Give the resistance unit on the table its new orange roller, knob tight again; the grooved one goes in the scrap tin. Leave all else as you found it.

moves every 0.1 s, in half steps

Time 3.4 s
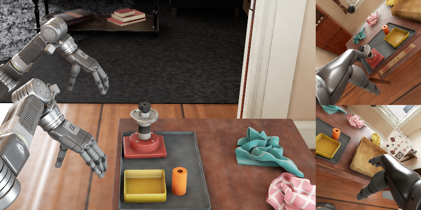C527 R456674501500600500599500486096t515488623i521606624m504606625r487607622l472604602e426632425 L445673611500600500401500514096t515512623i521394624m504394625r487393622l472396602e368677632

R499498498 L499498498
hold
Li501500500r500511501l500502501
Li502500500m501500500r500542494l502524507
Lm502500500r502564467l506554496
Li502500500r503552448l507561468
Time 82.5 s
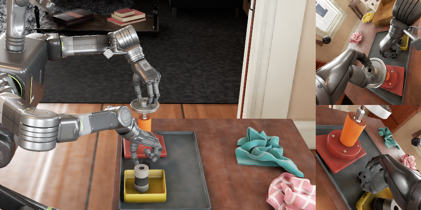C527 R495724582500600500587500549042t515520624i524577625m506577625r490540565l479539559e429652509 L495684615500600501427500568032t516477624i523430625m507430625r490457556l478459551e466664704

R498510501i500501500 L496506502
R496512502 L496506502t502468489m499515495
R499510503 L496504502
R499510503t500505500i500495500m500496500 L499504503
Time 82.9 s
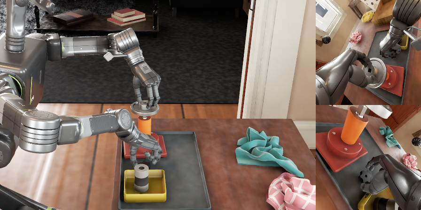C527 R495726582500600500587500549049t515515624i524579625m506579625r490540566l478539560e429654509 L494686615500600501427500568032t516477624i523430625m507430625r490457556l478459551e466666705

R499510503t500511500i500489500m500490500 L497506503
R497510503t500512500i500488500m500489500 L497506503
Rt500500501i500499500m500499500 L496506502
Rt501505499i500500499m500500499r500500499l501500499 L498506501
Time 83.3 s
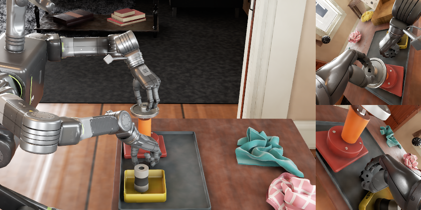C527 R495728582500600500587500549037t515520625i524572626m506573625r490540566l478539560e430655509 L494688615500600501427500568032t516477624i523430625m507430625r490457556l478459551e466667705

Rt501513497i499497499m500497499r500500497l501500497 L498506501
R498498501t502519495i499493498m500493498 L499506503
Rt501517496i499492499r500500497 L497504503
Rt501518495i499489498m500489497r500500497l501500498 L497506503
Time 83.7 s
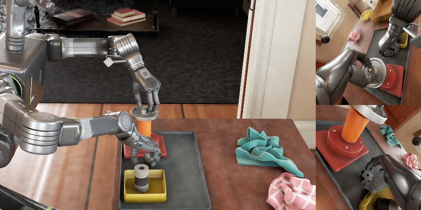C527 R495728582500600500587500549033t515524624i524572625m506573625r490540563l479539557e430655509 L494691615500600501427500568032t516477624i523430625m507430625r490457556l478459551e466669705

Rl501500498 L499506503
Rr500500497l500500498 L499506503
Rr500500497l500500498 L499506503
L497506503t501468489i498516496
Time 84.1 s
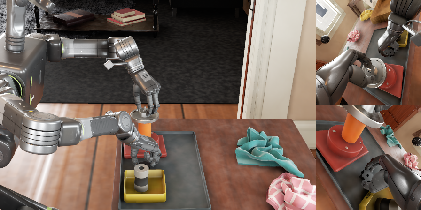C527 R495728582500600500587500549033t515523624i524571625m506572625r490540559l479539554e430655509 L495693615500600500427500568032t516477624i523430625m507430625r490457556l478459551e466670706

Rr500501497l500501498
hold
hold
Rr500501499l500501499 L499494503
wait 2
Rt501519495i499491498r500501499l500501499
hold
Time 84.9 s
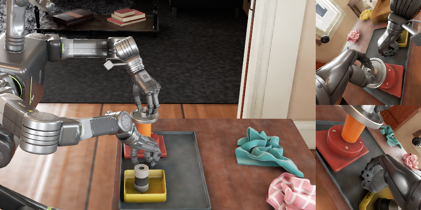C527 R495728582500600500587500549033t515523624i524570625m506572625r490542556l478542551e430655510 L494693615500600501427500568032t515476624i523429625m507430625r490457556l478459551e466671706

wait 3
L499496503t501473491i499514496m499513495
L499504503t500488498i499506499m500506499
Lt500501500i500499500m500499500
Lt500501500
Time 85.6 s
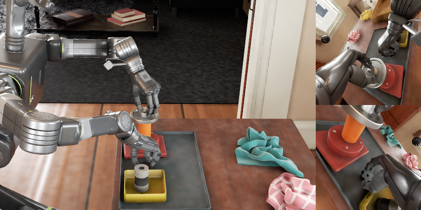C527 R495728582500600500587500549033t515523624i524570625m506572625r490542556l478542551e430655510 L495693615501600500427500568035t516478625i524428626m506429625r490457556l478459551e466671706

Lt500501500i500498500m500498500
L497502503500502500500t500501500i499498500m500498500
L497496503t500504500i499496500m500496500
R498492501 L496488502500500500500t500511500i500489500m500491500r500500503l500501501
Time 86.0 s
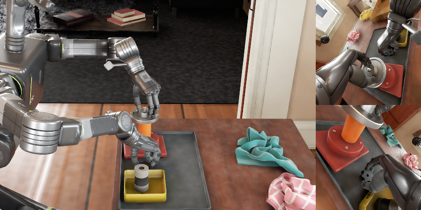C527 R495728582500600500587500549033t515523624i524570625m506572625r490542556l478542551e430655510 L495694615500600501427500569041t515481625i523425626m506425625r490457556l478459551e466671706

R498466501 L498458501i500489500m500491500r500500504l501502505
R499434503 L496428502t500506500i500494500m500494500r501504505l500501504
R497400503 L497416512i500500499r500502506l501501506
R497382503 L495428524i500502500r500500503
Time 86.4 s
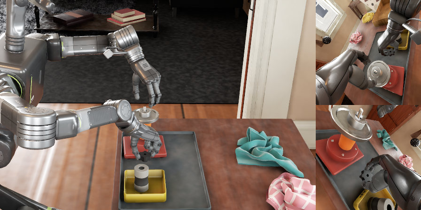C527 R495715582501600500587499549033t515523624i524570625m506572625r490542556l478542551e428651509 L494682616500600501427500569056t515489625i523417625m506418625r490460563l478461556e466665705

R497372503e481448502 L497454549r500499503l501501504
R499372503e485448506 L496476573r500500502l500500502
R498372505498498501500e489450509 L498490597
R499374513498496501500e494456511 L495492606500498500500
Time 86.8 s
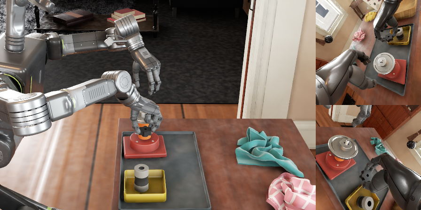C527 R495691583500600500587500549033t515523624i524570625m506572625r490542556l478542551e424641509 L494677630501600500427500568056t515489625i523418626m506418625r490459565l478461559e463664714

R497384538500486500500e511456526 L495494611r500501501
R497402564500478500500 L494496613
R497434595500468500500 L495494615
R495464611498462501500 L495494615
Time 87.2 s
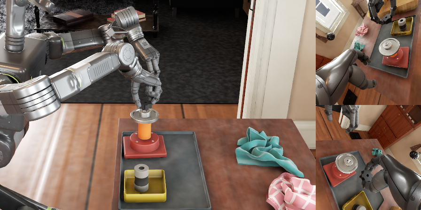C527 R495674596500600500578500563033t515523624i524570625m506572625r490542556l478542551e428633516 L493677652501600500426500568056t515489625i523418626m506418625r490460566l478461559e455666731

R495488615498460501500e563486567 L496494614
R496498604500462500500e554492562 L496492613e434504576
R496510573502472499500 L495492611e432500570
R495518544502484499500 L493492605500498500500
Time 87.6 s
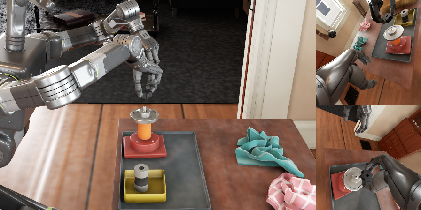C527 R494675614500600499562501579033t515523624i524570625m506572625r490542556l478542551e439631527 L493676674501600500427500568056t515489625i523418626m506418625r490460566l478461559e442667746

R496516517 L495494585
R498506505502498499500 L496496562
L498496536
hold
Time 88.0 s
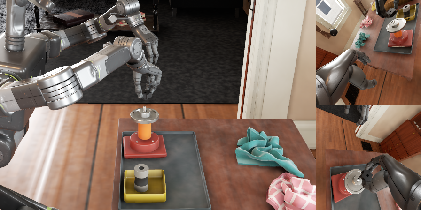C527 R494676616500600500561500580033t515523624i524570625m506572625r490542556l478542551e440632528 L492675686501600500426501567056t515489625i523418626m506418625r490460566l478461559e434668753

R498498496
hold
hold
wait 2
R496498495 L498498494
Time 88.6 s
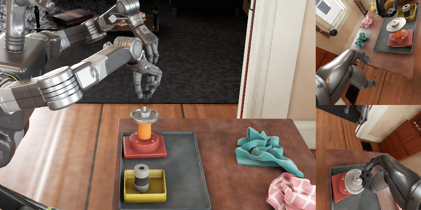C527 R494677615500600500561500580033t515523624i524570625m506572625r490542556l478542551e440632528 L492675686500600500426500567056t515489625i523418626m506418625r490460566l478461559e433668753

hold
L498498494
hold
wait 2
R497502499
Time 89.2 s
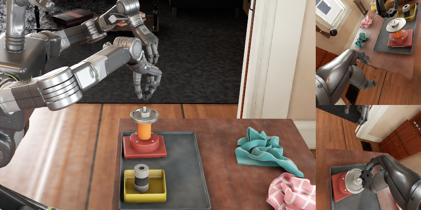C527 R494677615500600500561500580033t515523624i524570625m506572625r490542556l478542551e440633528 L492675685500600500426500567056t515489625i523418626m506418625r490460566l478461559e434668753

R497506497t502519495r499501500
R497510497
R497510497
R497512497
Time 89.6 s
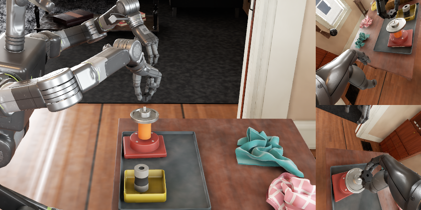C527 R494678615500600500561500579033t515523624i524570625m506572625r489543556l478542551e440633527 L492675685500600500426500567056t515489625i523418626m506418625r490460566l478461559e434668753

R497512499
R497510499
R497510499
R497510497
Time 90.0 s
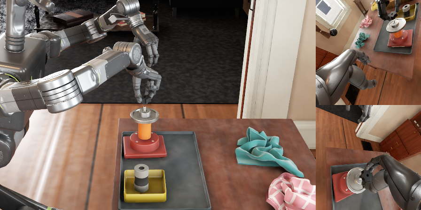C527 R494681615500600500561500580033t515523624i524570625m506572625r489543556l478542551e441634527 L492675685500600500426500567056t515489625i523418626m506418625r490460566l478461559e434668753

R499512498
R499510498
R497510499
R497510499
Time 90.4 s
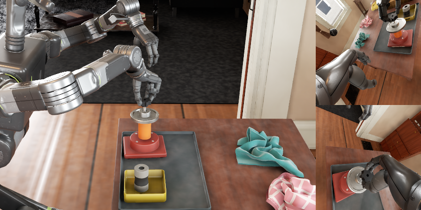C527 R494683615500600500561500580033t515523624i524570625m506572625r489543556l478542551e441635527 L492675685500600500426500567056t515489625i523418626m506418625r490460566l478461559e434668753

R497510499500500500500
R497510499
R497510499
R497510499
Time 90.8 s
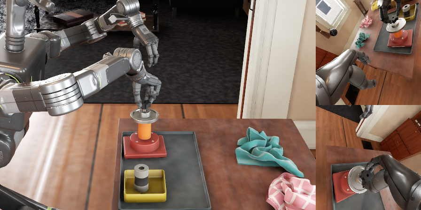C527 R494686615500600500561500579033t515523624i524570625m506572625r489543556l478542551e441636527 L492675685500600500426500567056t515489625i523418626m506418625r490460566l478461559e434668753

R497508499
hold
R497500499
hold
hold
